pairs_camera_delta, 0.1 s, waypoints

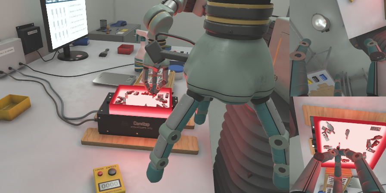R 35 -26 821, -3 89 45, -85 -25 45, 0, tips 0 -6 147, 7 7 147, -7 4 146. L 85 70 293, -2 89 45, 5 -45 89, 142, tips 0 82 147, 71 -41 147, -71 -41 147. Base. Camera 517, 2 -89 -45

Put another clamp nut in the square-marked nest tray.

R: position x=+5 y=-18 z=+32 rotation rx=-1.0 ry=+36.1 rz=+18.0 thumb thumb_x=+0 thumb_y=+9 thumb_z=-5 index index_x=-11 index_y=-9 index_z=-7 middle middle_x=+10 middle_y=-6 middle_z=-6 | L: position x=+0 y=+0 z=+0 rotation rx=-0.1 ry=+0.0 rz=+0.0 | base forward=+1 left=+1 turn_left=+0.0
